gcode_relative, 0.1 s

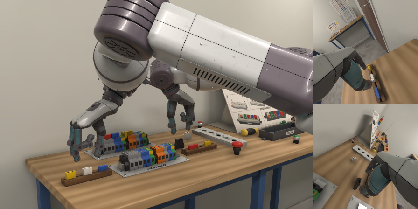R 847 155 89, 0 -3 -100, 20 -98 3, 33, tips 21 21 153, 21 95 155, 9 55 92. L 725 563 85, 0 3 -100, 20 -98 -3, 29, tips 22 -23 154, 22 -91 155, 9 -54 92. Camera -262 860 451, 86 -46 -20, -47 -88 2

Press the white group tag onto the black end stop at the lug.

T1 G91 G1 X1.3 Y0.2 Z-8.7 A0.0 B-0.1 C-0.3 S27.3
T1 M100 (index) 0.0 -1.9 0.0
T2 G91 G1 X0.6 Y0.9 Z-8.5 A0.0 B0.0 C-0.5 S21.3
T2 M100 (thumb) 0.1 -1.7 0.0
T2 M100 (index) 0.7 2.7 0.0
